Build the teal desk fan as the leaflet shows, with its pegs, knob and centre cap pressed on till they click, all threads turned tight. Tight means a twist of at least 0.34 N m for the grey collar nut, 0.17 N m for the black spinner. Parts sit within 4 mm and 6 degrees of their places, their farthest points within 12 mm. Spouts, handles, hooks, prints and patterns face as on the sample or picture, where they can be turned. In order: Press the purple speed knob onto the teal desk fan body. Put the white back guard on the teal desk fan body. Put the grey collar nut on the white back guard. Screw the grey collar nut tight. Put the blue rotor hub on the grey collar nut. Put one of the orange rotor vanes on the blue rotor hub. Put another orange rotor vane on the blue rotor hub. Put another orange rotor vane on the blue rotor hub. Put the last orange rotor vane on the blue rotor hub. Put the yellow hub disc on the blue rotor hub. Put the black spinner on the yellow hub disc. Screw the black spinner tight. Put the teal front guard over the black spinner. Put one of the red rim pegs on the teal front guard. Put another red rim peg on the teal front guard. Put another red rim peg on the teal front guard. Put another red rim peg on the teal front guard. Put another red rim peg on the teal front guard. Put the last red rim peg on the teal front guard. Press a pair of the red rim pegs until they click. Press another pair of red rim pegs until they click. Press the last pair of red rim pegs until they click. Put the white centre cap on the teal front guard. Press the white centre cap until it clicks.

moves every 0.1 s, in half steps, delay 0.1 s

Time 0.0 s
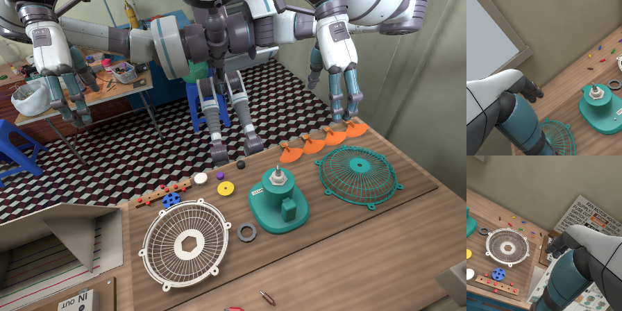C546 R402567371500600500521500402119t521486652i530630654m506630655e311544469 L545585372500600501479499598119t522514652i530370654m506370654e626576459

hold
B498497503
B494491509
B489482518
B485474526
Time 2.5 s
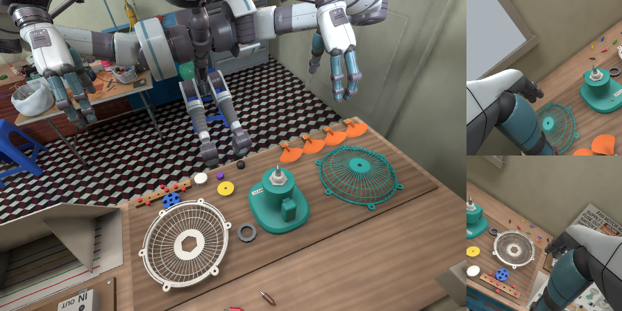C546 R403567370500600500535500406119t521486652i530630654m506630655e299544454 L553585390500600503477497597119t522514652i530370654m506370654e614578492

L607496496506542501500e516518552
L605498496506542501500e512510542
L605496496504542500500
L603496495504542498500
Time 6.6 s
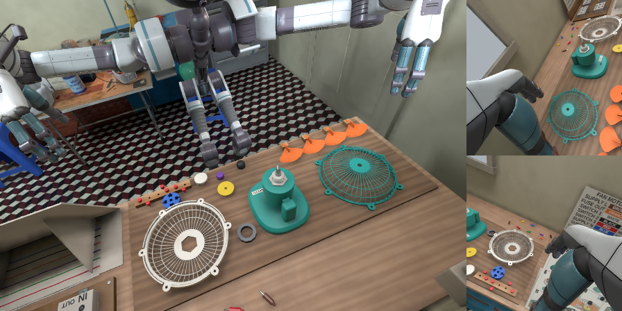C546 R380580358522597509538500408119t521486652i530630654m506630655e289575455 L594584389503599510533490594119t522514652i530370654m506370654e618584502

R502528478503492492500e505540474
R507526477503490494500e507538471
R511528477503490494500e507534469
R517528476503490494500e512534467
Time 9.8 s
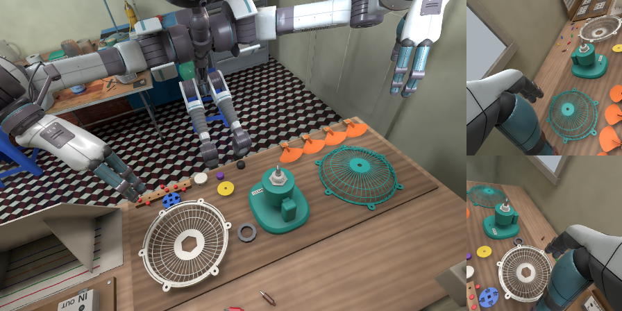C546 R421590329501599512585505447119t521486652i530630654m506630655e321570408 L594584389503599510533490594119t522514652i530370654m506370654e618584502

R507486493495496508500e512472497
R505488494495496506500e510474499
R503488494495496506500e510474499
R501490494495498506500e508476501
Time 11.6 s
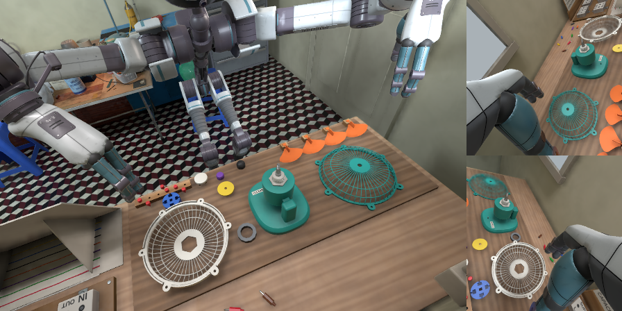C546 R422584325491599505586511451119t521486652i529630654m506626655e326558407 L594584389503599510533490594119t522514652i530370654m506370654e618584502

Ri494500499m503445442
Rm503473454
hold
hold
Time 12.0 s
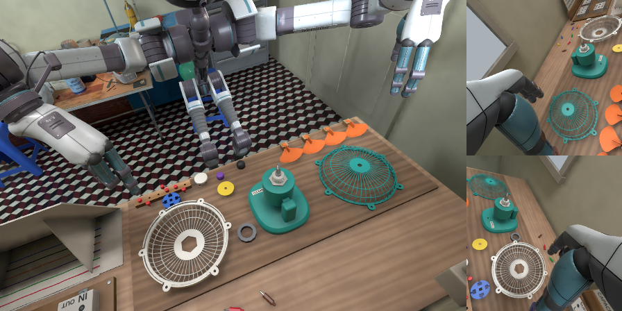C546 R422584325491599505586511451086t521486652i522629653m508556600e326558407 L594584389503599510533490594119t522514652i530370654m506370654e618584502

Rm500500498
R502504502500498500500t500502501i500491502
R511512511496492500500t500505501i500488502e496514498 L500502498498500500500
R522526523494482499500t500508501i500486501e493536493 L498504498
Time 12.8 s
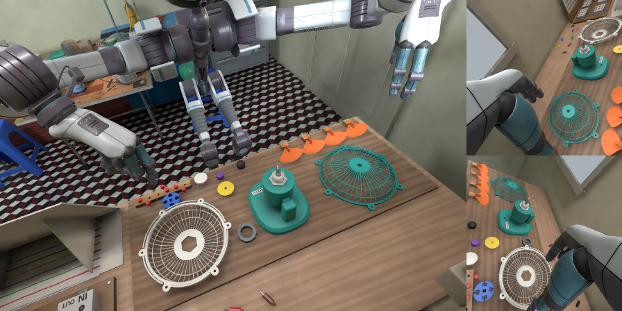C546 R430594333491599495595507471060t522501654i521609654m509555593e324567406 L593585388503600507534492594119t522514652i530370654m506370654e618585503

R555572564484450496500t500506499i502489487 L491514493492504503500
R557572565486450496500t500508500i503491484 L489518493490504503500
R555572562487448494500t500509498i502491488 L487520489489504505500
R555574562487448494500t500510493i501497494e503526492 L487520487487506507500
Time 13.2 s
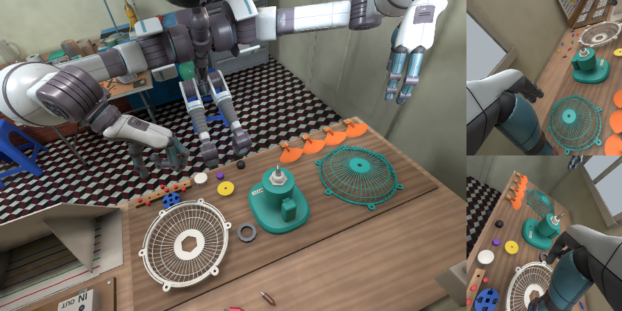C546 R441608345496598482600505504045t522508653i524593639m509555593e322573405 L591588386501600501536499593119t522514652i530370654m506370654e619587505

R553574562487450493500t502512484i501497498e503526492 L485524486487506507500
R555574562489450491500t502511482i500498500e507526489 L485524488487504507500
R553574562489450489500t501510487 L487522491489504505500
R552574560491450489500t499501501i500496499 L489518491489504505500
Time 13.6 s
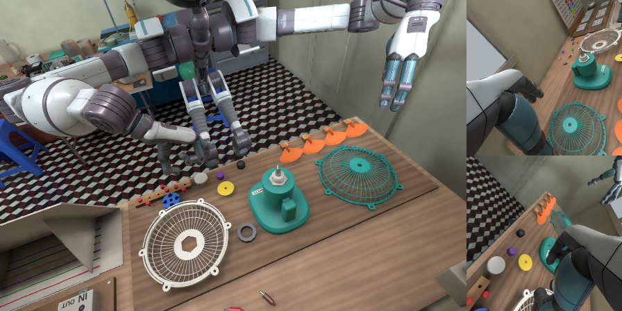C546 R453623357509596473592502538028t524523637i525589635m509555593e323579403 L588593384496600493539508592119t522514652i530370654m506370654e619591508

R552572558489450489500t500507503i502490497m500500497 L489516491489504505500
R552574558491450489500t501500498i500501500m500499500e524534479 L491514491491502505500e503506512
R547574551491456489500t501502495i499503501m500500501e524534479 L495512493494502503500
R538570542493464491500e520532482 L496508496496502502500
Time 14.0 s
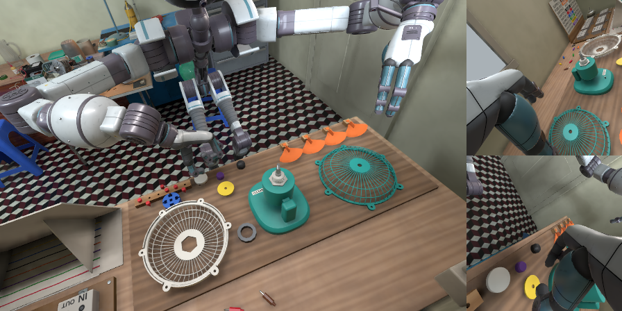C546 R464637369526592472574500567021t524528636i526585634m509554592e327586399 L586596381493599487541515590119t522514652i530370654m506370654e620594511

R521560524496480496500t500500498i500499500e511528489 L496508498496502502500
R509544509498492498500t500501499i500501500e507518495 L496504498
R500524502
L498500500
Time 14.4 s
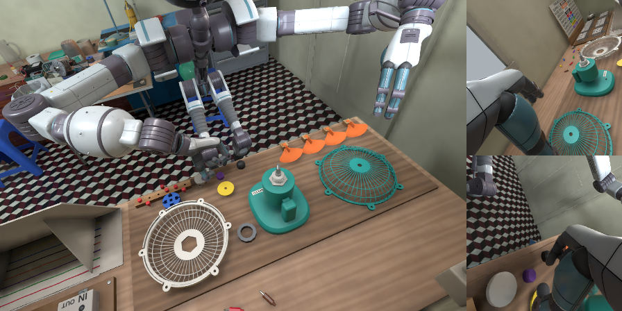C546 R468648373532591473565500576023t524528633i525588635m509555593e330591397 L585597381493598484542517589119t522514652i530370654m506370654e620594512

R500500500
hold
hold
hold
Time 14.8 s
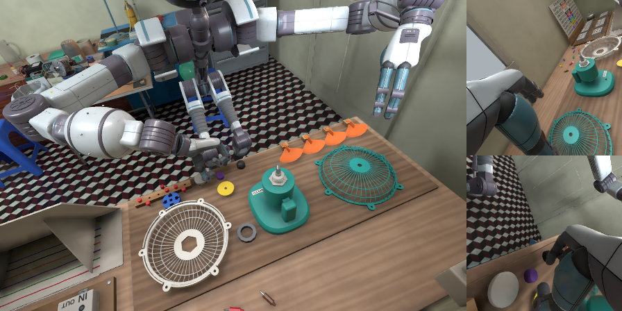C546 R468649373532591473565500576023t524528633i525589635m509555593e330592397 L585597381493598484541517589119t522514652i530370654m506370654e620595512

R498510500
R498520500
R498528500
R500526500
R500526500
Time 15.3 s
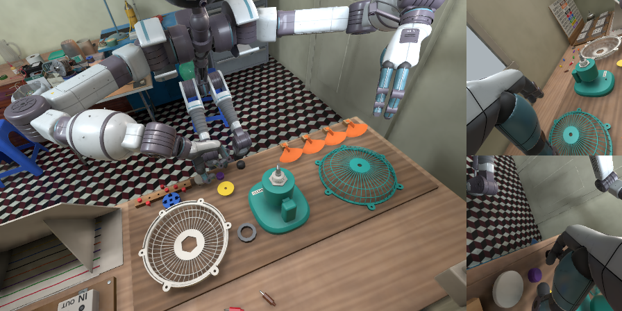C546 R468652373532591473565500576023t524528633i525589635m509555593e330593397 L585597381493598484541517589119t522514652i530370654m506370654e620595512

R500522500
R500514500
R500504500
hold
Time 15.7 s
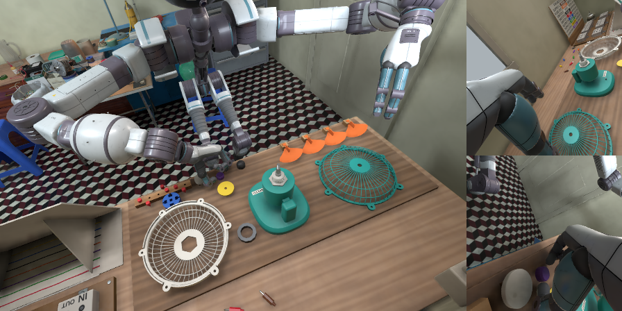C546 R468656373532591473565500576023t524528633i525589635m509555593e330595397 L585597381493598484541517589119t522514652i530370654m506370654e620595512

hold
Rt500503500i500497500
Rt500504500i501495500
hold
Rt500503500i501495500
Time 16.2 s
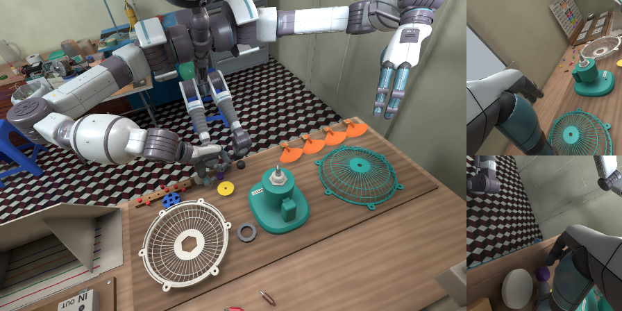C546 R468656373532591473565500576019t524531633i525585635m509555593e330595397 L585597381493598484541517589119t522514652i530370654m506370654e620595512

Ri500495500
Rt500502500i500495500
Rt500502500i500495500
Rt500503500i501495500
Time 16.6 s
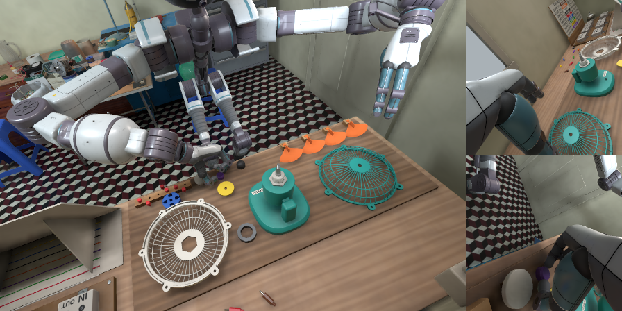C546 R468656373532591473565500576013t524533633i526580635m509555593e330595397 L585597381493598484541517589119t522514652i530370654m506370654e620595512

Rt500503500i501495500
Rt500501500i500498500
Ri500498499m500500499
Rt500504498i500496498m500499496
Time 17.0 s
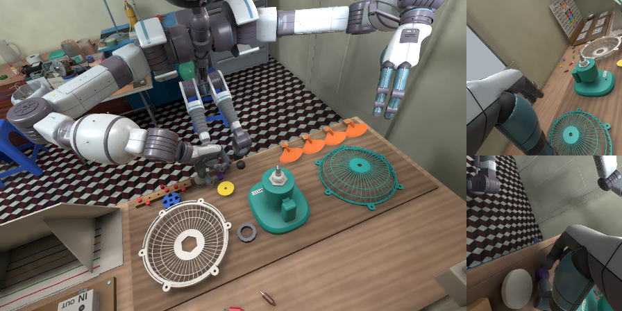C546 R468656373532591473565500576010t524535633i526576636m509555593e330595397 L585597381493598484541517589119t522514652i530370654m506370654e620595512

Rt501506498i501495497
Rm500500496
R500496500t501507498i501493498m500500496
R500490500m500500496
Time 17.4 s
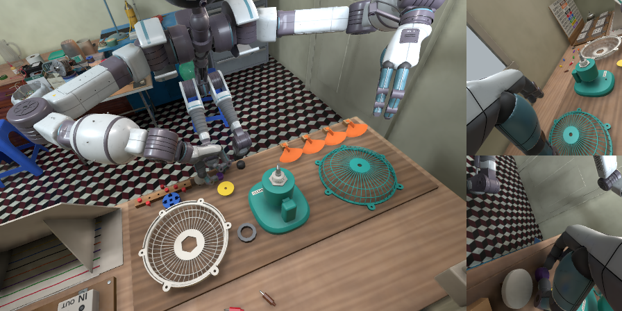C546 R468656373532591473565500576008t524536633i527576634m509554589e330595397 L585597381493598484541517589119t522514652i530370654m506370654e620595512

R500482500m500500496
R500476500t501508497m500500496e500486500
R500472500502498500500e502484498
R500472500m500500496
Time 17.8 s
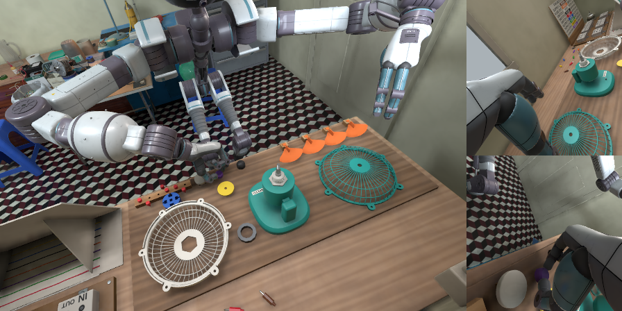C546 R468652373532591473565500576008t524536634i527575635m509554584e330594397 L585597381493598484541517589119t522514652i530370654m506370654e620595512

R500478500
hold
Rm500501498
hold
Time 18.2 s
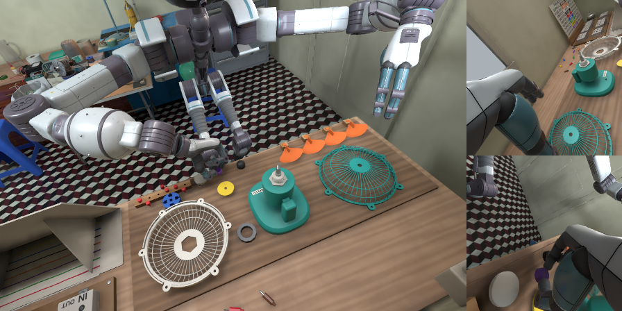C546 R468649373533591474565499576008t524536634i527575635m509555580e330592397 L585597381493598484541517589119t522514652i530370654m506370654e620595512

R500500500
R502498502
R511488511500504500500
R526478519498508498500
R553470512498512498500
R577468496500514498500e554476464
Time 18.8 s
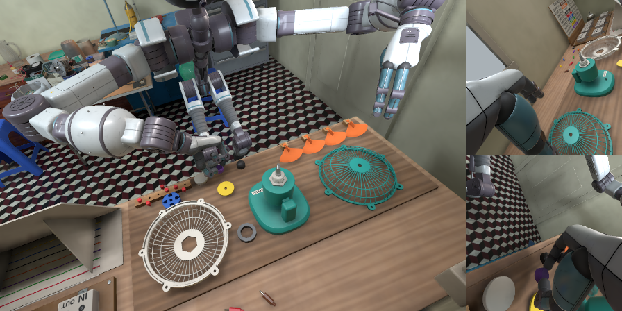C546 R470647375532591473567499575009t524536634i527575635m509555579e331591396 L585597381493598484542517589119t522514652i530370654m506370654e620595512

R594472468500518498500e574470454
R598480448500518498500e582478453
R599486439498518496500e585484455
R599486439498518496500e591486458
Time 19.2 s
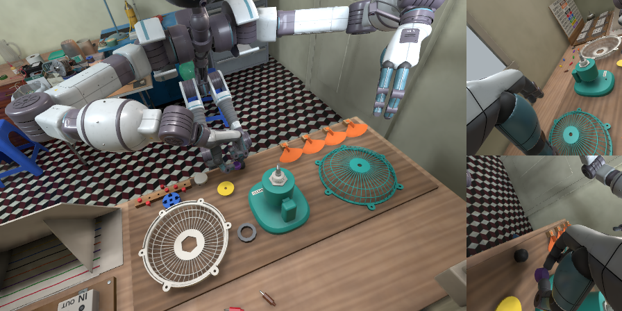C546 R487641370530591469574498567009t524536634i527575635m509555579e345586388 L585597381493598484541517589119t522514652i530370654m506370654e620595512

R593492442498516496500e589488463
R582500449498514498500e578494470
R552520466498510498500e546504483
R522534486e521510492
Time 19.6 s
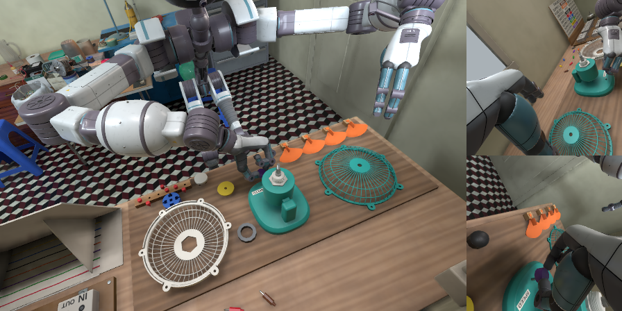C546 R505640359527590466581497558009t524536634i527575635m509555579e362584380 L585597381493598484541517589119t522514652i530370654m506370654e620595512

R500528496
R496512500
hold
hold
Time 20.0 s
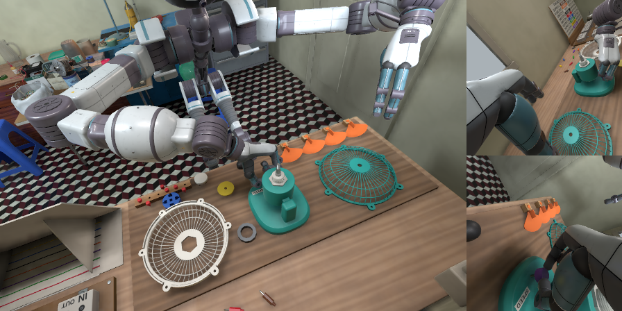C546 R508644357527590465582497556009t524536634i527575635m509555579e365585379 L585597381493598484542517589119t522514652i530370654m506370654e620595512

hold
R502506500498500500500
R504512500
R504516500498500500500
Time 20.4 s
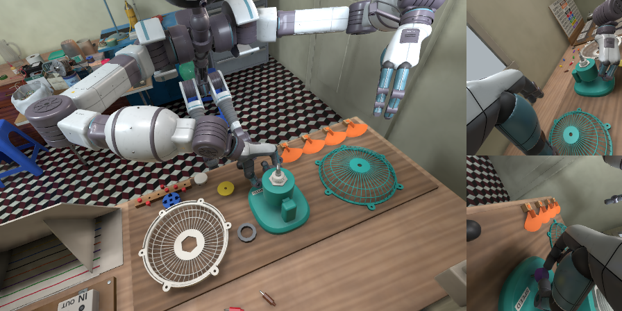C546 R508645357527590465582497557009t524536634i527575635m509555579e365586379 L585597381492598484541517589119t522514652i530370654m506370654e620595512

R502514498
R500516500
R500520500
R498520500
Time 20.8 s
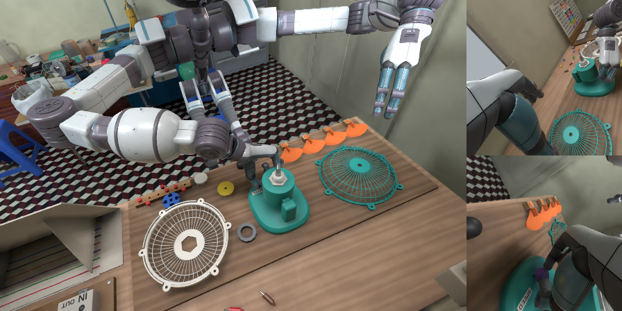C546 R509647357528589464582497557009t523536633i527575635m509555579e365587379 L585597381493598484541517589119t522514652i530370654m506370654e620595512

hold
hold
hold
hold
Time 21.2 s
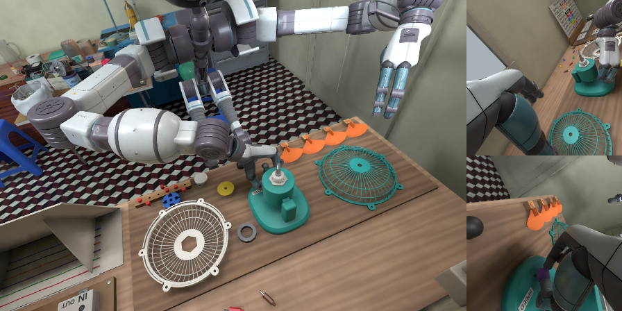C546 R509647357528589464582497557008t522537633i526576635m509555579e365587379 L585597381493598484541517589119t522514652i530370654m506370654e620595512

R500506498
R502496498
R502490500
R502486500
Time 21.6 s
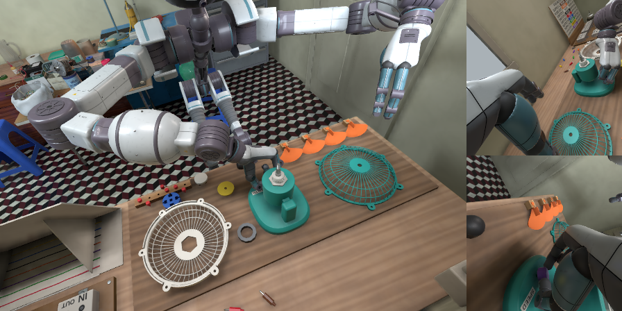C546 R509648357527589464582497557009t524536633i526576636m509555579e365587379 L585597381493598484541517589119t522514652i530370654m506370654e620595512

hold
R500494500
hold
hold
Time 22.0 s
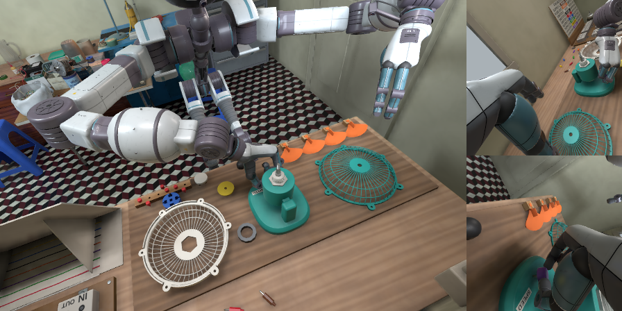C546 R509646357527589464582497557009t524536633i526576636m509555579e365587379 L585597381493598484541517589119t522514652i530370654m506370654e620595512

hold
R498500500497502488500e481508506
R496498500493502475500
R492500499491502469500
R492498499491500471500t502508497m500501499
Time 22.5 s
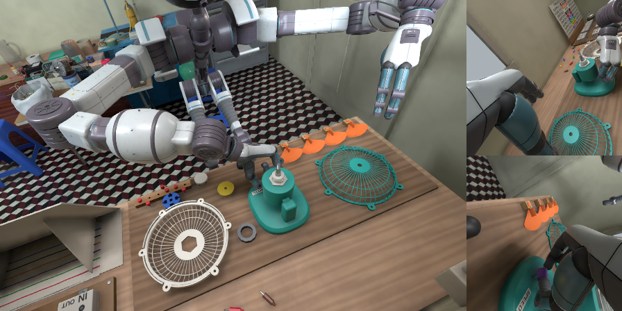C546 R509646357534586462583492556009t524536633i526576636m509555579e362589380 L585597381492598484541517589119t522514652i530370654m506370654e620595512

R496500500494500481500
hold
R502500500500500498500
hold
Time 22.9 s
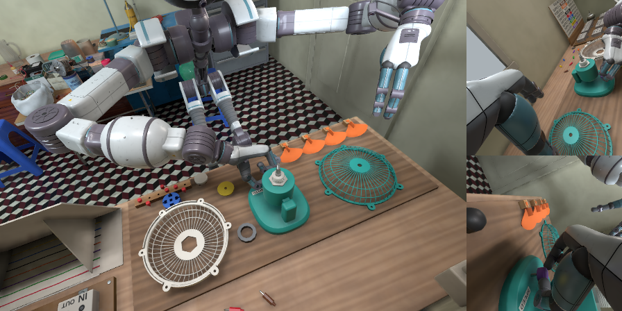C546 R508645356545579458581484556009t525536633i526576636m509556578e355594383 L585597381493598484542517589119t522514652i530370654m506370654e620595512

hold
R500502500495504491500
R500504500490508483500
R498508502488508483500e475504511
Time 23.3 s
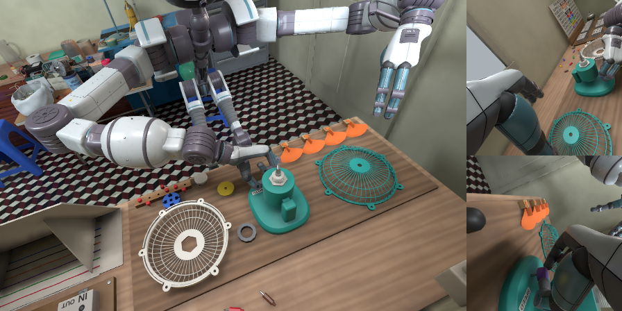C546 R509645356546578457581483555009t525536633i526576636m509556578e355594383 L585597381492598484541517589119t522514652i530370654m506370654e620595512

R498508500491504487500e487500507
R500508502495502491500e496504504
R500512500e498506502
R500516500500500500500
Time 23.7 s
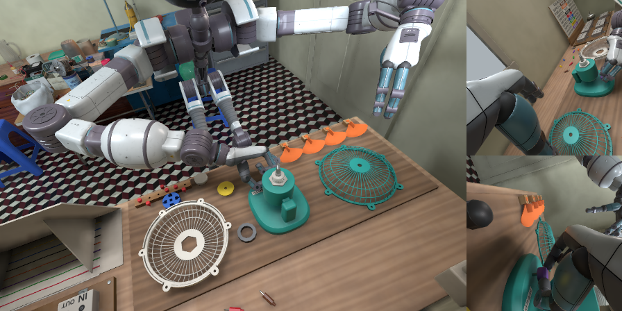C546 R509646356551570451582478553009t525536633i526576636m509556578e351595384 L585597381493598484541517589119t522514652i530370654m506370654e620595512

R500520500
R500520500
hold
hold
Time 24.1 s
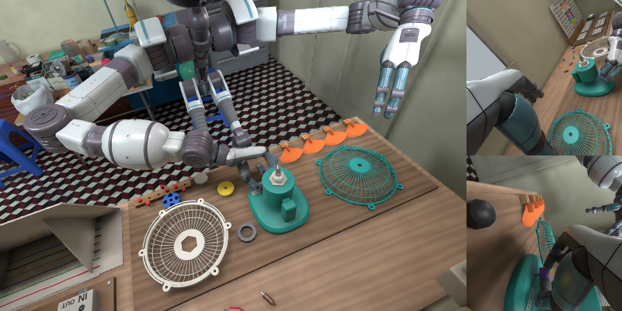C546 R509647356551570450582478553009t523537633i526577636m509556578e351596384 L585597381493598484541518589119t522514652i530370654m506370654e620594512

R500510498
R500504500
R500498500
R500494500
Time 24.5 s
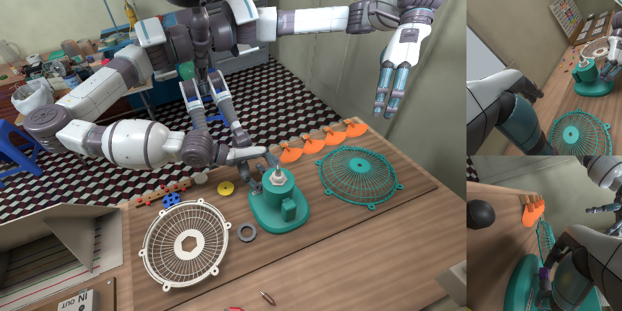C546 R509647356551570451582478553009t524537633i526577636m509556578e351596384 L585597381493598484541517589119t522514652i530370654m506370654e620594512

R500494500
hold
hold
Rt501506497i501493497
